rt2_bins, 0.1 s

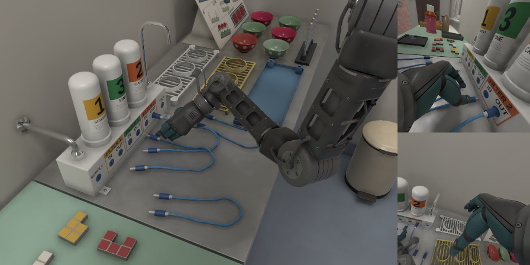R 461 -33 406, 8 5 -100, 96 -26 7, 96, tips 15 -12 123, 21 106 124, 4 106 125, -13 107 122. L 522 172 56, 72 1 -70, 1 -100 0, 12, tips 14 -28 125, 16 -66 126, 6 -44 74, -10 -40 66. Base. Camera 94 859 737, 31 -69 -65, -91 -41 0

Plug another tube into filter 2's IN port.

0 128 128 128 128 128 128 0 128 128 128 128 128 128 128 128 128 128 128 128 133 128 120 128 128 127 223 128 128 128 128 128 128 128 128 128 128 128 128 128 128 128
